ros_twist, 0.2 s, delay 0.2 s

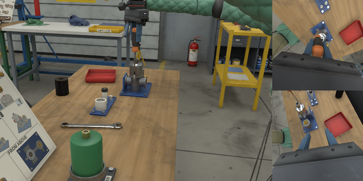R 836 -247 226, -1 66 -75, 100 1 0, 50. L 736 0 257, 0 0 -100, 79 -61 0, 29. Camera 399 1098 467, 27 -89 -36, -95 -30 2

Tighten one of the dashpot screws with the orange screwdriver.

right_twist: {linear: {x: 0.000, y: 0.000, z: 0.000}, angular: {x: 0.00, y: 0.00, z: 0.00}}
right_gripper: {position: 0.050}
left_twist: {linear: {x: -0.005, y: -0.002, z: -0.018}, angular: {x: 0.00, y: 0.01, z: -0.39}}
left_gripper: {position: 0.000}
